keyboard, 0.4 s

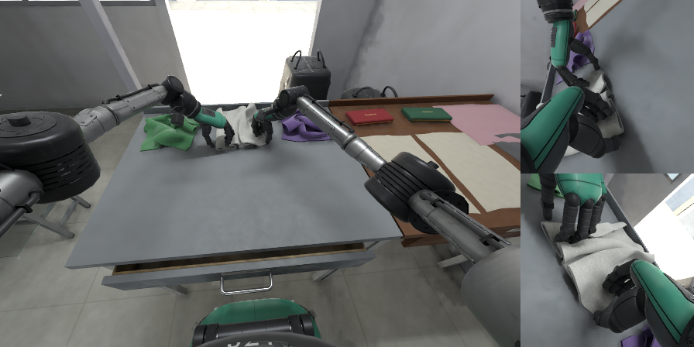R 14 447 542, -1 100 0, -65 0 76, 38, tips 15 19 124, 21 73 125, 4 73 125, -13 73 122, -27 77 110. L -139 443 498, 0 100 0, -97 0 -23, 35, tips 15 -22 125, 21 -72 125, 4 -72 125, -12 -73 121, -28 -75 109. Base. Head -5 42. Camera 1264, 1 78 63, 100 -1 0

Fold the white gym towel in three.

R> a4 r1 w5 x13 thumb 0 4 0 index 0 -5 0 middle 0 -6 0 ring 0 -6 0 little 0 -4 0 L> a5 s1 x15 thumb 0 -6 0 index 0 6 0 middle 0 6 0 ring 0 5 0 little 0 6 0
